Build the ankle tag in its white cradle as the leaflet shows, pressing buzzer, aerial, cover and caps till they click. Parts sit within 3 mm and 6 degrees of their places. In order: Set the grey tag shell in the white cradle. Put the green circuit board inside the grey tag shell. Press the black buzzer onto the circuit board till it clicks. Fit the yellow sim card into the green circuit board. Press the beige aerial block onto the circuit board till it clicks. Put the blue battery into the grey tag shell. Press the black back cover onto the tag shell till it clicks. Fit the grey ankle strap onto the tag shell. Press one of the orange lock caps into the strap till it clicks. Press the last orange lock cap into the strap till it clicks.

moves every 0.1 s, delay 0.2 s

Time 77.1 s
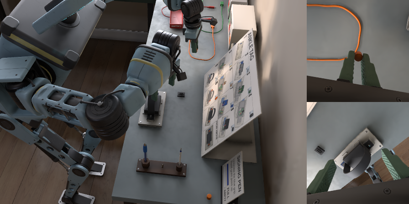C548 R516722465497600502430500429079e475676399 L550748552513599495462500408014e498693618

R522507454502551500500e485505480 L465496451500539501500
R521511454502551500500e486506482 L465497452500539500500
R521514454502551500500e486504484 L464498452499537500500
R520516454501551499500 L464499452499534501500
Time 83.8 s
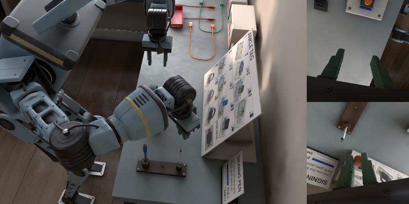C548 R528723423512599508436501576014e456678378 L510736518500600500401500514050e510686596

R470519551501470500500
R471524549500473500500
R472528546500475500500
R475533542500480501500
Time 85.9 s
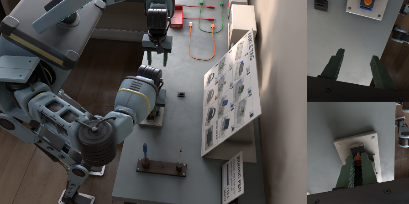C548 R503749466502599514401500512014e469688388 L510736518500600500401500513050e510686596

R500508500500501500500
R500508500
R500508500
R500508500
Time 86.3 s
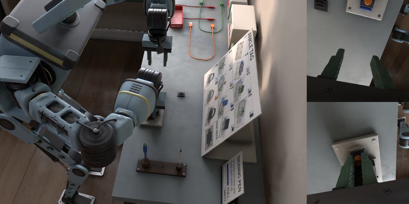C548 R503753466502599514401500512014e469690388 L510736518500600500401500513050e510686596

R500511500
hold
hold
R500505500
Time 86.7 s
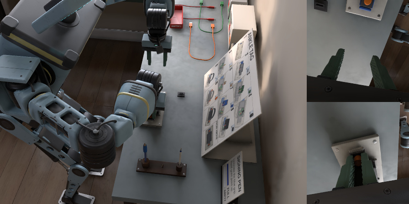C548 R503754466502599514401501512014e469691388 L510736518500600500401500513050e510686596

R500501500499500501510
R500500500499500500507
R500500500500500500500
hold
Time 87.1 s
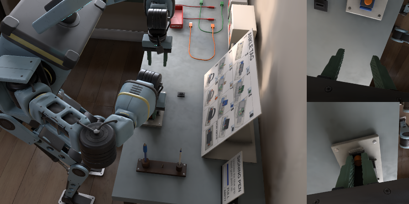C548 R503754466502599514401500512021e469691388 L510736518500600500401500513050e510686596

hold
hold
R500492500
R500483499e499489500
R502472496498500500500e499479501 Le499496501
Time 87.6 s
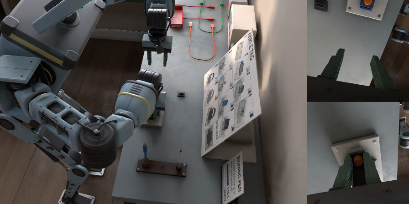C548 R503754466502599514401500512021e469691388 L510736518500600500401500513050e510686596

R505462492495500500529
R509452486492500501500
R511452481491500502500
R510468482493499501500
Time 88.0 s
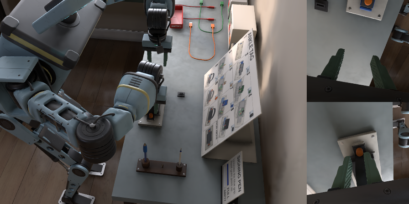C548 R504742464502599511401501512031e468683388 L510736518500600500401500513050e510684596

R508488486
R505499492498500500500
hold
hold
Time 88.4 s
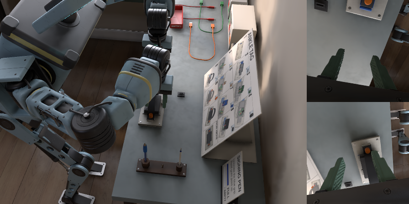C548 R508729456500600501401500512050e468676389 L510736518500600500401500513050e510685596

hold
hold
hold
hold
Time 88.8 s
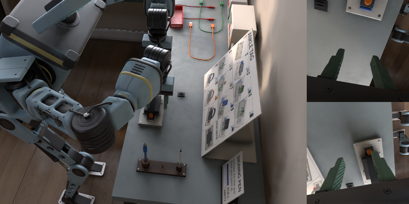C548 R509729456500600500401500512050e468676390 L510736518500600500401500513050e510685596

hold
hold
hold
hold
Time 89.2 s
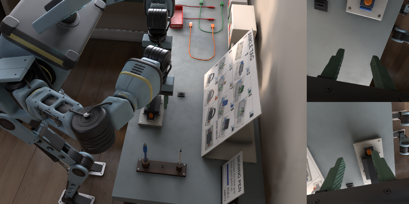C548 R509729456500600500401500512050e468676390 L510736518500600500401500513050e510685596

hold
hold
hold
hold
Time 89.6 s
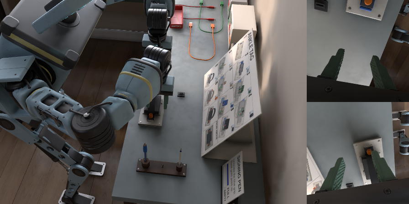C548 R509729456500600500401500512050e468676390 L510736518500600500401500513050e510685596

done
